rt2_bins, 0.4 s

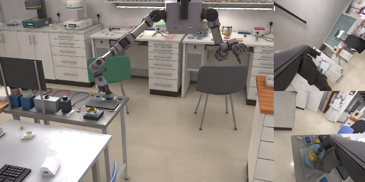R 387 -611 46, -10 15 -98, 87 49 -1, 13, tips 15 27 125, 22 66 125, 5 44 74, -11 40 66, -27 37 59. L 559 338 376, 80 19 -57, -60 25 -76, 96, tips 15 12 123, 26 -105 124, 5 -106 125, -16 -106 122, -40 -102 103. Base. Camera 2420 -220 958, -91 -7 -40, -6 100 -3

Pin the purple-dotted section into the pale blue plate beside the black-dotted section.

0 142 136 144 102 136 139 218 128 128 128 128 128 128 128 128 128 128 128 128 128 128 128 128 128 128 128 128 128 0 128 128 128 128 128 128 128 128 128 128 128 128 128 128 128 128 128 128
